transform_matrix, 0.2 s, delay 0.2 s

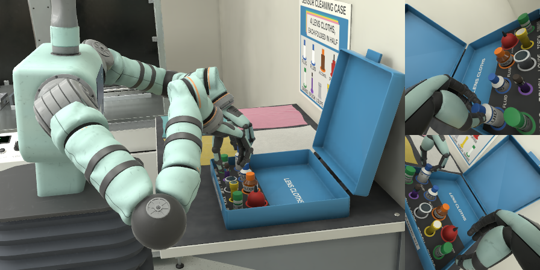R 382 -179 152, 0 -1 -100, 95 32 0, 36, tips 12 15 105, 17 63 105, 4 63 105. L 450 64 91, 2 0 -100, -78 63 -1, 10, tips 13 -27 104, 18 -51 105, 3 -48 106. Base. Camera 225 -1177 591, 9 94 -34, 99 -12 -7
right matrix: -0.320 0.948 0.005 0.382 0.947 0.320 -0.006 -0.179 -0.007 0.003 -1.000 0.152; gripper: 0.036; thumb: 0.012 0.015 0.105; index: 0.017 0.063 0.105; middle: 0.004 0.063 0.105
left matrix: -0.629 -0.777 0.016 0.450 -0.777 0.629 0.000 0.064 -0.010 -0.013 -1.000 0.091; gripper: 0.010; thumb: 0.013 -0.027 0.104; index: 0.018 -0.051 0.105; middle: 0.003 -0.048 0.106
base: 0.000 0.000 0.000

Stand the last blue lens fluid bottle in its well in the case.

right thumb: 0.013 0.015 0.105
left matrix: -0.628 -0.778 0.018 0.449 -0.778 0.628 -0.005 0.064 -0.008 -0.017 -1.000 0.076; gripper: 0.000; thumb: 0.014 -0.037 0.101; index: 0.017 -0.043 0.103; middle: 0.004 -0.046 0.104
